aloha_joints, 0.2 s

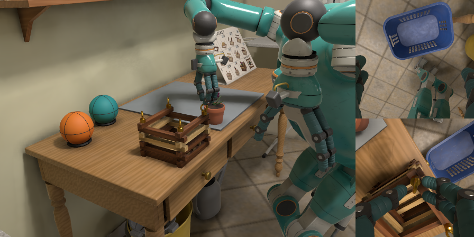R joints 125 47 -83 112 104 -82 -21, 408 -17 174, 0 0 -100, -38 92 -1, 20, tips 0 -19 145, 12 18 146, -12 18 146. L joints 121 128 -86 131 -71 92 -27, 310 424 219, 0 0 -100, 56 -83 0, 126, tips 0 75 145, 12 -74 147, -12 -74 147. Torso joints 399. Base. Camera 551 946 514, -5 -92 -39, -100 7 -5
[2.105, 2.229, -1.505, 2.283, -1.240, 1.599, -0.469, 1.00, 0.000, 0.075, 0.145, 0.012, -0.074, 0.147, -0.012, -0.074, 0.147, 2.187, 0.822, -1.455, 1.960, 1.810, -1.432, -0.372, 0.16, 0.000, -0.019, 0.145, 0.012, 0.018, 0.146, -0.012, 0.018, 0.146, 0.399, 0.000, 0.000, 0.000]

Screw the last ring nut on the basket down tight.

[2.107, 2.230, -1.503, 2.283, -1.238, 1.602, -0.469, 1.00, 0.000, 0.075, 0.145, 0.012, -0.074, 0.147, -0.012, -0.074, 0.147, 2.150, 0.823, -1.410, 1.952, 1.796, -1.471, -0.900, 0.16, 0.000, -0.018, 0.145, 0.012, 0.017, 0.146, -0.012, 0.017, 0.146, 0.398, 0.000, 0.000, 0.000]
